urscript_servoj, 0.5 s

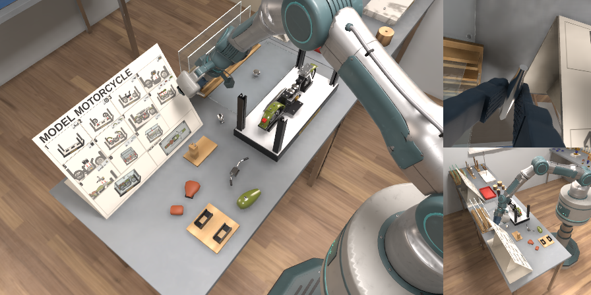R joints 19 67 73 59 27 -68, 783 -154 844, 50 24 -83, -5 97 25, 13. Torso joints 267. Base. Camera 195 397 1706, 36 -42 -83, -78 -63 -2
servoj([0.3284, 1.1694, 1.2716, 1.0295, 0.4735, -1.1943])
rq_move(217)
set_torso([0.267])
set_base([0.000, 0.000, 0.0000])

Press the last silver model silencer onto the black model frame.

servoj([0.3275, 0.9302, 1.3365, 0.7865, 0.5865, -0.9147])
rq_move(239)
set_base([0.000, 0.000, 0.0001])
